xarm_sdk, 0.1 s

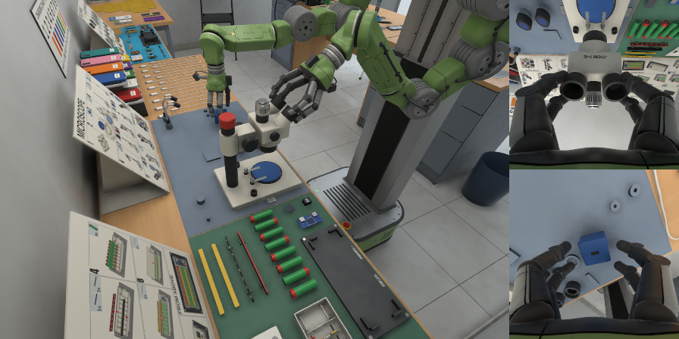R 625 -256 63, 0 0 -100, -59 -81 0, 66, tips 19 -41 146, 18 41 147, -18 40 146, -18 -41 147. L 555 94 246, 77 -1 -64, 1 100 0, 75, tips 19 46 146, 18 -45 146, -18 -44 146, -18 45 146. Base. Camera 892 616 614, -31 -65 -70, -90 43 0
right.set_servo_cartesian([625.0, -256.3, 63.4, -179.9, 0.1, -35.9])
right.set_gripper_position(442)
right.move_thumb(18.5, -40.8, 146.4)
right.move_index(18.4, 40.9, 146.6)
right.move_middle(-18.4, 40.4, 146.1)
right.move_ring(-18.4, -40.5, 146.7)
left.set_servo_cartesian([554.8, 94.2, 246.0, 179.7, 49.9, 178.9])
left.set_gripper_position(504)
left.move_thumb(18.9, 45.8, 146.2)
left.move_index(18.4, -45.1, 146.2)
left.move_middle(-18.4, -43.6, 146.3)
left.move_ring(-18.4, 45.2, 146.3)
base.move(0.0, 0.0, 0.0)

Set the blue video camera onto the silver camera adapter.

right.set_servo_cartesian([625.1, -256.8, 62.5, -179.9, 0.2, -29.4])
right.set_gripper_position(445)
right.move_thumb(18.6, -40.7, 146.4)
right.move_index(18.4, 41.2, 146.6)
right.move_middle(-18.4, 40.5, 146.1)
right.move_ring(-18.4, -40.7, 146.7)
left.set_servo_cartesian([554.6, 94.0, 246.2, 179.7, 50.1, 178.9])
left.set_gripper_position(405)
left.move_thumb(17.3, 20.6, 142.2)
left.move_index(28.4, -6.1, 137.2)
left.move_middle(-9.4, -5.7, 136.3)
left.move_ring(-9.4, 6.2, 137.2)
